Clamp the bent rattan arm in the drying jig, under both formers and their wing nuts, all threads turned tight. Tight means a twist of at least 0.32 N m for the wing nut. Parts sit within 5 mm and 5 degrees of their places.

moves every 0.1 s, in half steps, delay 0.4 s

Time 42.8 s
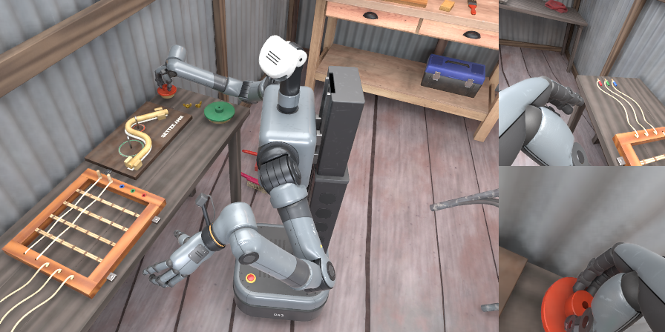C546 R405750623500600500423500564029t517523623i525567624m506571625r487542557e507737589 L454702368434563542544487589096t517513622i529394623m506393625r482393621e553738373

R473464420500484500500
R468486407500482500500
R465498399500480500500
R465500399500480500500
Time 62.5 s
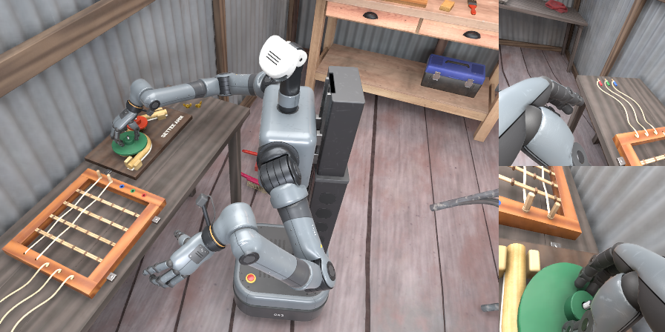C546 R383752528500600500412500453044t517516623i526576625m506577624r487540564e482721581 L454702368434563542544487589096t517513622i529394623m506393625r482393621e553738374

R502436503500498503500
R512432519496492505500
R528446544493484510500
R539468563489476516500
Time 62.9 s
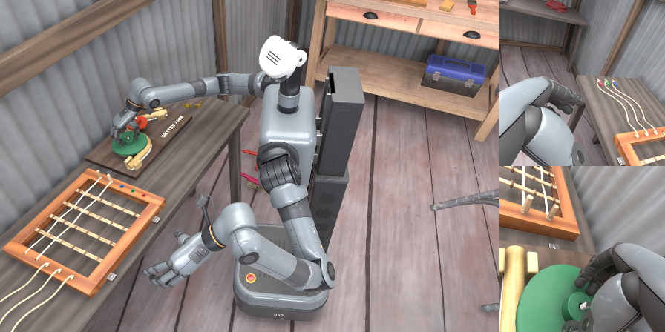C546 R383749528500600500412500453044t517516623i526577625m506577624r487540567e482720581 L454702368434563542544487589096t517513622i529394623m506393625r482393621e553738374

R545486571488472517500
R545494574486470515500
R544496572484470515500
R544496572484470515500
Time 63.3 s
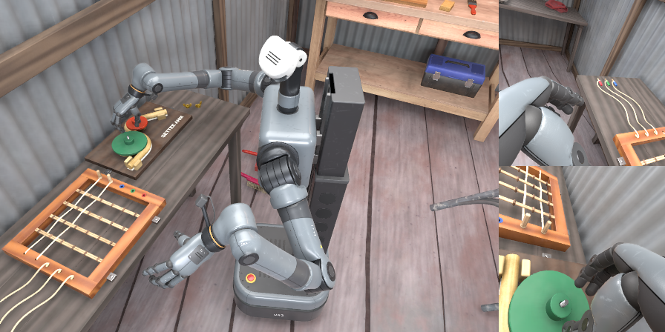C546 R387736534494600497416493446044t517516623i526577625m506577625r487540567e485717586 L454702368434563542544487589096t517513622i529394623m506393625r482393621e553738373

R545498574484470512500
R546498578484468509500
R548498584488466507500
R549500586494466502500
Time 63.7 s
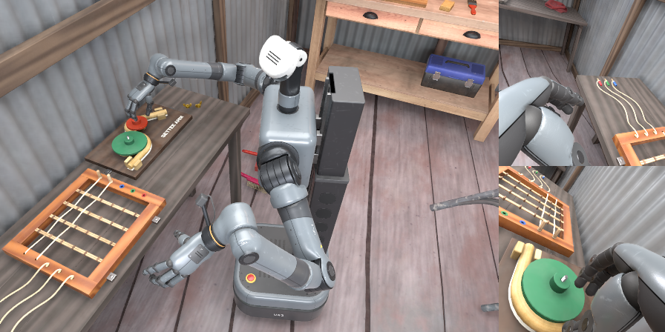C546 R396735549484597484432477431044t517516623i526577625m506577625r487540567e500718597 L454702368434563542544487589096t517513622i529394623m506393625r482393621e553738374

R549502586500464497500
R548502581508464494500
R545504577515468494500
R544506572520470493500
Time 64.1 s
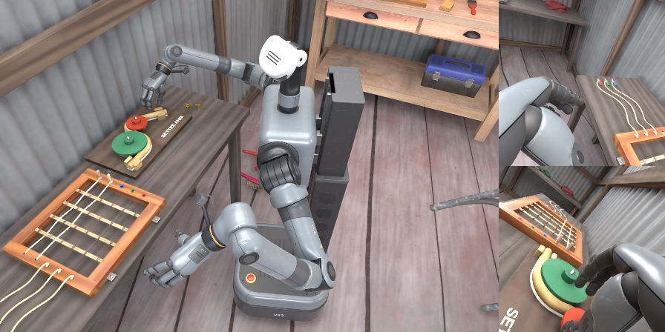C546 R407734566482594471452466419044t517516623i526577625m506577625r487540567e510720600 L454702368434563542544487589096t517513622i529394623m506393625r482393621e553738373

R541504569521470492500e489466506
R540506567522470493500e490464507
R540506567524470495500e496462508
R541516565522472496500e506460511
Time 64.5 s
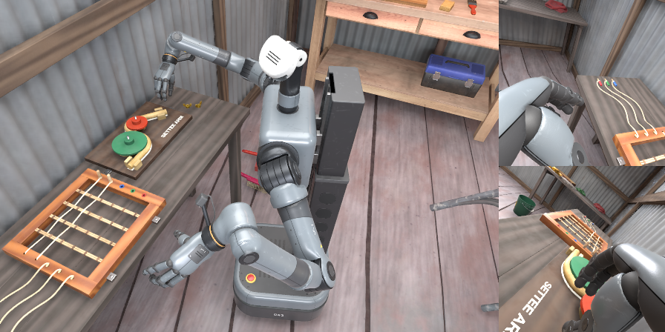C546 R417734583491596475472473408044t517516623i526577625m506577625r487540567e509716601 L454702368434563542544487589096t517513622i529394623m506393625r482393621e553738374

R540532560522472499500e514462512
R533552548517478500500e512484509
R518568527509488498500e508508501
R506570511
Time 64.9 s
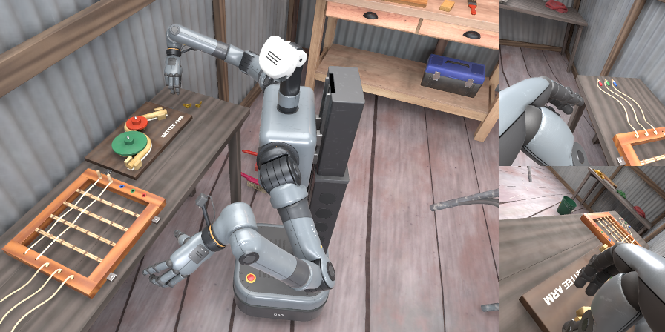C546 R427736597499599490493490401044t517516623i526577625m506577625r487540567e508709603 L454702368434563542544487589096t517513622i529394623m506393625r482393621e553738373

R501550502
R502526499501500502500
R502510499
R500500500
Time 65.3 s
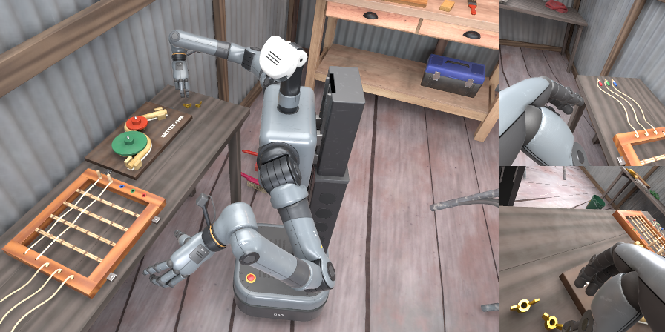C546 R433748606500600499506499400044t517516623i526577625m506577625r487540567e510705605 L454702368434563542544487589096t517513622i529394623m506393625r482393621e553738373

hold
hold
hold
Rt500503500i500498500m500497500
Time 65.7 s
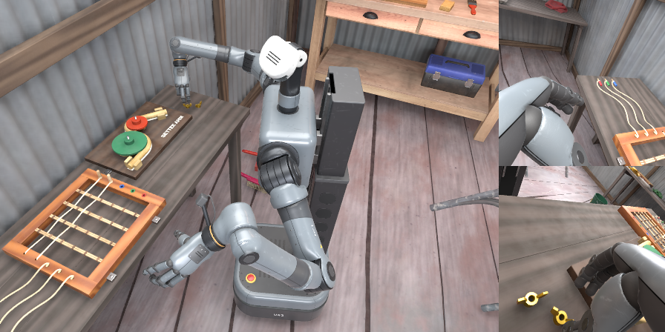C546 R433753606500600500506500400044t517516623i526577625m506577625r487540567e511708604 L454702368434563542544487589096t517513622i529394623m506393625r482393621e553738373

Rt500505500i500495500m500494500
hold
Rt500504500i500495500m500494500
Rt500504500i500496500
Ri500496500
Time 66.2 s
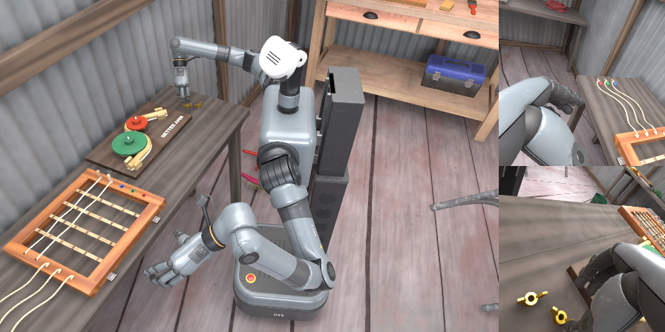C546 R433753606500600500506500400043t517517623i526576625m506577625r487540567e511708604 L454702368434563542544487589096t517513622i529394623m506393625r482393621e553738373

Rt500504500
Rt501505499i500498500m500496499r500500499
R500502500t500501500i500499500m500499500r500500501
R500510500t500503499i500498499m500498499r500500499
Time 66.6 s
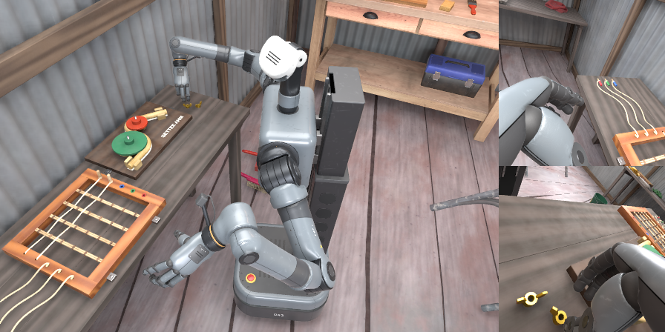C546 R433753606500600500506500400030t517522623i526570625m506569625r487540567e511708604 L454702368434563542544487589096t517513622i529394623m506393625r482393621e553738373

R500522503500502500500t500499500i500501500m500502500r500500501
R500538503
R501548502t500499501
R500544500
R500534500500502500500
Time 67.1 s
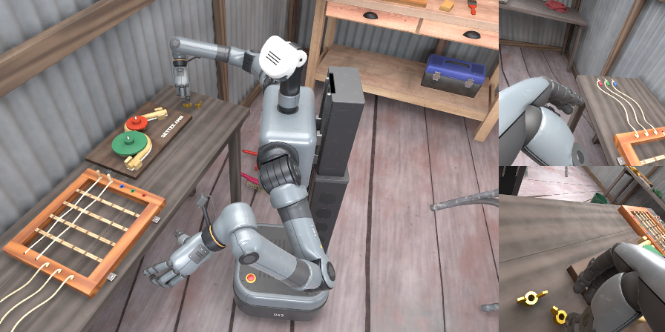C546 R433753606500600500506500400024t517526623i525567624m506567624r487540567e511708604 L454702368434563542544487589096t517513622i529394623m506393625r482393621e553738373

R500524500
R500516500
R500508500
hold
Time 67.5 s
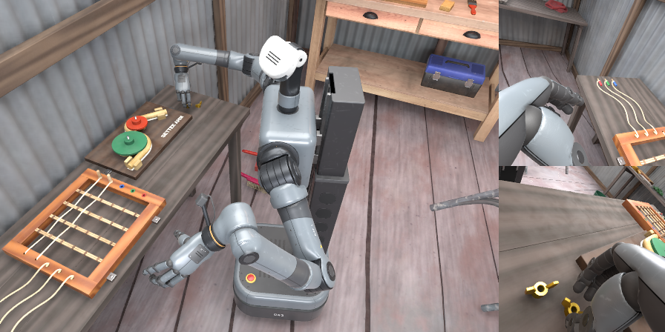C546 R433763607500600500505500400026t517526624i525568624m506568624r487540567e510712603 L454702368434563542544487589096t517513622i529394623m506393625r482393621e553738373

hold
Rt500503500i500498500m500498500
R500502500t500506500i500496500m500495500
hold
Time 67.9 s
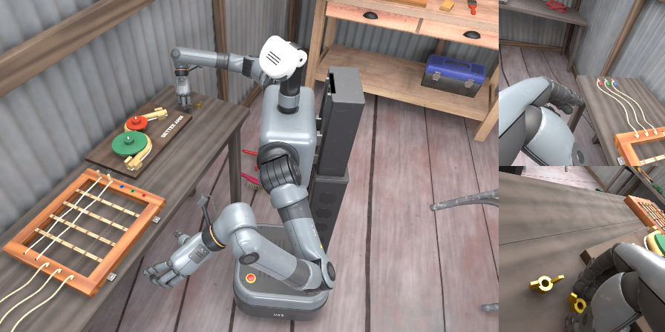C546 R433766607500600500504500400026t517526624i525568624m506568624r487540567e510713603 L454702368434563542544487589096t517513622i529394623m506393625r482393621e553738373

R500502500t500506500i500496500m500495500
Rt500506499i500496500m500495500
Rt500506499i500496500m500495500
Rt500506499i500496500m500495500
Rt500501500i500495500m500501500
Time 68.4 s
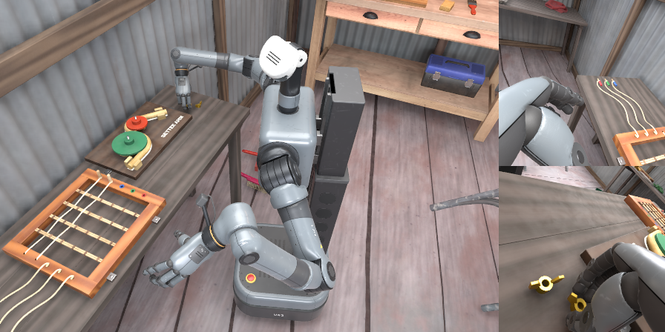C546 R433766607500600500504500400020t517528624i525565624m506565624r487540567e510713603 L454702368434563542544487589096t517513622i529394623m506393625r482393621e553738373

Ri500495500m500501500
Ri500495500
Rt500505499i500500499m500496499r500500499
R500500500t501510497i500499498m500494498r500500497
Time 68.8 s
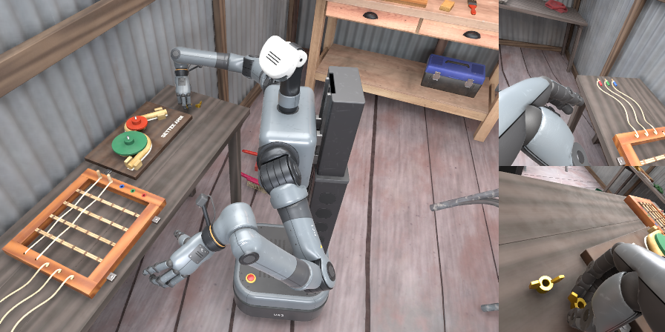C546 R433766607500600500504500400012t517532624i525561625m506560625r487540567e510713603 L454702368434563542544487589096t517513622i529394623m506393625r482393621e553738373

R500490500t501513496i500497498m500493498
R500474500r500500497
R500446500r500500497
R500426500t500509497m500493497r500500497
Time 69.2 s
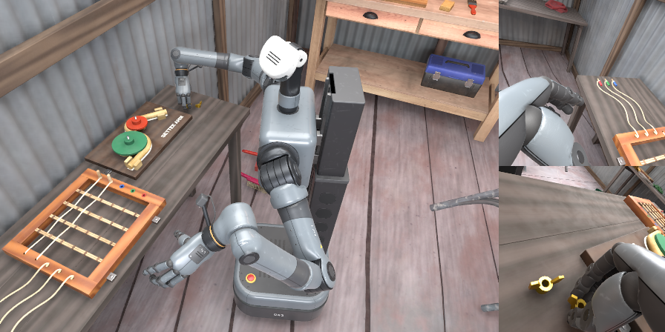C546 R433766607500600500504500400011t517531624i524557625m506561625r487540567e510713603 L454702368434563542544487589096t517513622i529394623m506393625r482393621e553738373

R499412498r500500497
R498412497500502500500e498464507
R491420492500512500500r500500497e498466507
R482434483499524498500e504472505
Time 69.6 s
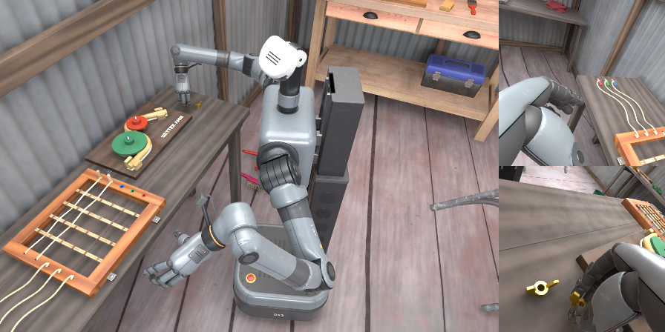C546 R433760607500600500504500400008t517534623i525558624m506561625r487540563e511711604 L454702368434563542544487589096t517513622i529394623m506393625r482393621e553738373

R476460478500534500500e509484506
R474484475500538500500r500501498
R472496473500538500500
R472498473500536500500
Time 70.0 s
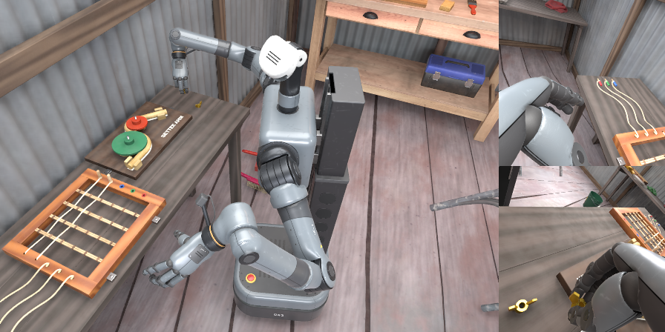C546 R432742606500600500501500400008t517534623i524558624m506560625r487540560e511704605 L454702368434563542544487589096t517513622i529394623m506393625r482393621e553738373

R474500472500536500500r500501499
R475500474500538500500
R474500475500538500500
R474500475501538502500
